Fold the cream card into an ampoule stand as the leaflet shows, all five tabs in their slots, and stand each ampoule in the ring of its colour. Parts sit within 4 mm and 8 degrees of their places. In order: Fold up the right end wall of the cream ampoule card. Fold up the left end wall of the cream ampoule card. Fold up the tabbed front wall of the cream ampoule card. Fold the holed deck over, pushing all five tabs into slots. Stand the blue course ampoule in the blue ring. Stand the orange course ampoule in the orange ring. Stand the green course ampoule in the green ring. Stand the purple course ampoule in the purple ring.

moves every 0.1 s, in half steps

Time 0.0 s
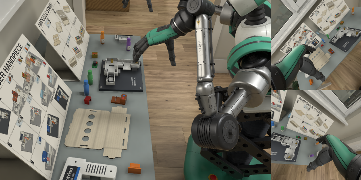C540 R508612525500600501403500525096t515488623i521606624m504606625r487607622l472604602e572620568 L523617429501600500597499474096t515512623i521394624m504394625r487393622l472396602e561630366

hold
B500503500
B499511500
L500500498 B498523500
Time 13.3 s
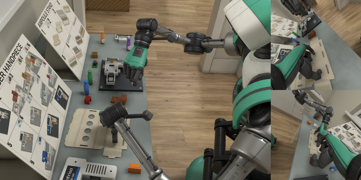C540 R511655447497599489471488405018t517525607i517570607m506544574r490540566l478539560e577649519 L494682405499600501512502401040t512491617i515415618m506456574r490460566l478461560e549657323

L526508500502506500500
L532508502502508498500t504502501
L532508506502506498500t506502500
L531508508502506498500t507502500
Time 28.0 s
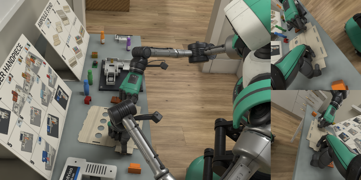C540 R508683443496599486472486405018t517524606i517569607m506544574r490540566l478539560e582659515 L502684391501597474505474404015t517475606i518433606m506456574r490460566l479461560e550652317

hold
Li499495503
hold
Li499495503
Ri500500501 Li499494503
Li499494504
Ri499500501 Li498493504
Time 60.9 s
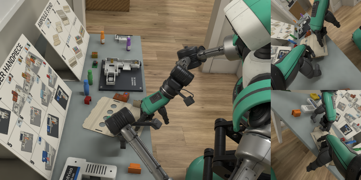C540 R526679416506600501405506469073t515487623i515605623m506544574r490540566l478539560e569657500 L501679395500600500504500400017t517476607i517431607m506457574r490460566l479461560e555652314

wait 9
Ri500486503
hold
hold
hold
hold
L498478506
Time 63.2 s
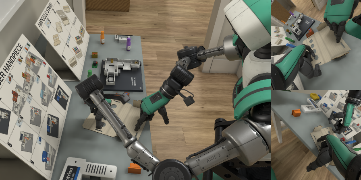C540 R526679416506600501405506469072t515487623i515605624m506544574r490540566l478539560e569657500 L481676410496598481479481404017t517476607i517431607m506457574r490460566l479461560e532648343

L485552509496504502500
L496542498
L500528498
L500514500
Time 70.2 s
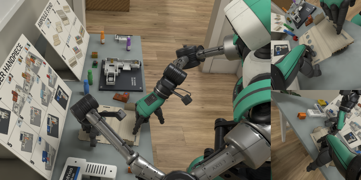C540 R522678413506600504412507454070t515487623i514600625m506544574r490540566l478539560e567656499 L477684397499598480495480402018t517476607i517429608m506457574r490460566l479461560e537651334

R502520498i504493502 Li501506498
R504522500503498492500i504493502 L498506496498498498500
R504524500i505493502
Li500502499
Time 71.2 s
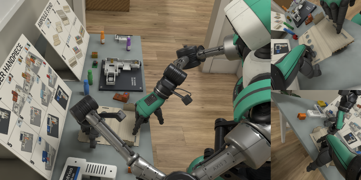C540 R522678412505600503412505453070t515487623i515600625m506544574r490540566l478539560e567656499 L477685396499598479496479402016t517476607i517433607m506457574r490460566l479461560e537651334

Li499495502
hold
Ri506493502 Li499495502
hold
Li499495503
hold
Li499495503
hold
hold
Li499495503
hold
Li498494503
Ri505494502
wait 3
Ri506494501
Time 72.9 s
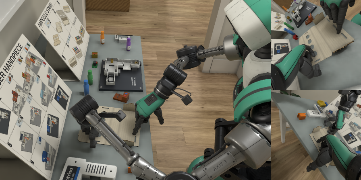C540 R522678413505600503412505453070t515487623i515600626m506544574r490540566l478539560e567656499 L477684396499598480496480402017t517476607i517430608m506457574r490460566l479461560e537651334

Ri506495501
hold
hold
Ri505494502 Li499496501
Ri505493502
Ri505492502 Li499497501
Ri505491502
Li499498501
hold
hold
Li499499501
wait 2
Li500500501
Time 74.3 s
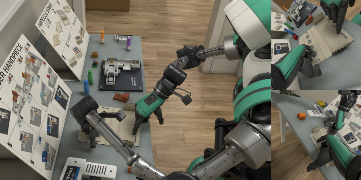C540 R522678413505600503412505453070t515487623i516600625m506544574r490540566l478539560e567656499 L477684396499598480496480402018t517476607i517429608m506457574r490460566l479461560e537651334

hold
hold
hold
hold
Li500500501
hold
hold
Li500501500
hold
hold
hold
hold
hold
Li500501500
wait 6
Li500502500
hold
hold
hold
Li500501500
Li500501499
L498506498
L498504506
Ri504492502 L499496512
L499472510
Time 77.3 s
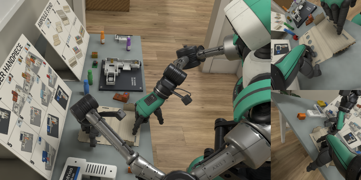C540 R522678413505600503412505453070t515487623i515599625m506544574r490540566l478539560e567656499 L477684397499598479496479402016t517476607i517432607m506457574r490460566l479461560e537651335

L506450502500498500500i500499501
L526440492506496500500
L549450482512492499500e526494446
L575470477520488501500
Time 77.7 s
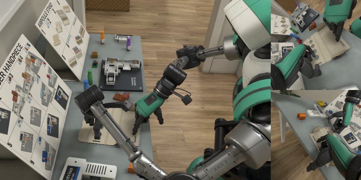C540 R522678413505600502412505453070t515487623i515600625m506544574r490540566l478539560e567656499 L482673396499599483499483401017t517476607i517431608m506457574r490460566l479461560e538649330

L592492471524486500500
L590510473524488498500
L573526479518490499500
L539542489510494497500
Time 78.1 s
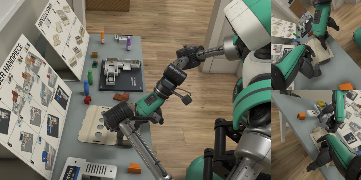C540 R522678412505600503412505453070t515487623i515600625m506544574r490540566l478539560e567656499 L498673393499600497507497400017t517476607i517431608m506457574r490460566l479461560e554649312

L514548501
L501534516498500496500
L500518524494500498500
L500508528
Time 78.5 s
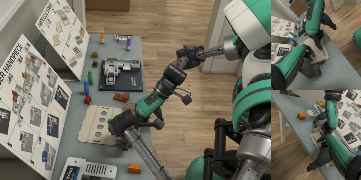C540 R522678413505600503412505453070t515487623i515600625m506544574r490540566l478539560e567656499 L502680395500600498509498400017t517476607i517431608m506457574r490460566l479461560e556651312

L502506528496500500500
L500506526
L500506524498500500500
L499506520
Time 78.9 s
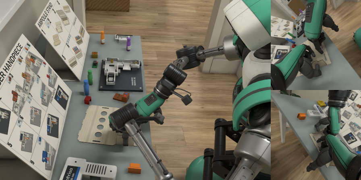C540 R522678412505600503412505453070t515487623i515600625m506544574r490540566l478539560e567656499 L503681400500600495509495401017t517476607i517431608m506457574r490460566l479461560e553653316

Ri505492502 L501506518504500500500t500499499
L501506518512500499500
L501508516516500501500
L499512512516500501500
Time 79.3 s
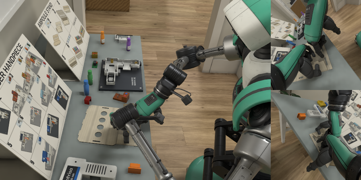C540 R522678413505600503412505453070t515487623i515600625m506544574r490540566l478539560e567656499 L503682404500600502509502400017t517476606i517431608m506457574r490460566l479461560e553655317

L498514506512500501500
L498512504508500501500
L498508500
L498506500502500500500
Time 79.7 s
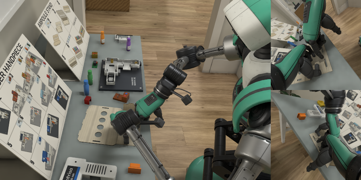C540 R522678413505600503412505453070t515487623i515600625m506544574r490540566l478539560e567656499 L503684405499600508509508401016t517475606i517431608m506457574r490460566l479461560e556656316

hold
hold
hold
Lt500501501
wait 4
Lt500501502
hold
L498502498
L498498496496500498500
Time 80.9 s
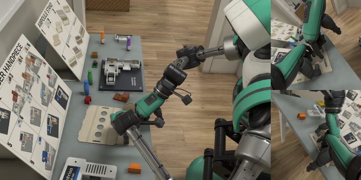C540 R522678413505600503412505453070t515487623i515600625m506544574r490540566l478539560e567656499 L503684405499600508509508401016t517475607i517431608m506457574r490460566l479461560e556656316

L497494492492500499500
L495490488488500499500
Ri505492502 L495488484488500499500
L497490482t500501500
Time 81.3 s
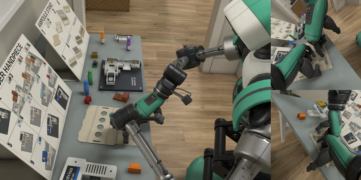C540 R522678413505600503412505453070t515487623i515600625m506544574r490540566l478539560e567656499 L503681403500600500509500400017t517476607i517431608m506457574r490460566l479461560e553655317

L499492480
L496494478498500498500
L497496480t500500499
L497496482500500500500t500499499
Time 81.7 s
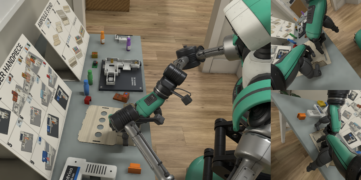C540 R522678413505600503412505453070t515487623i515600625m506544574r490540566l478539560e567656499 L503680399500600499509499400017t517476607i517431608m506457574r490460566l479461560e554653314

L497496484
L497496486502500500500
L497498488
L497500490
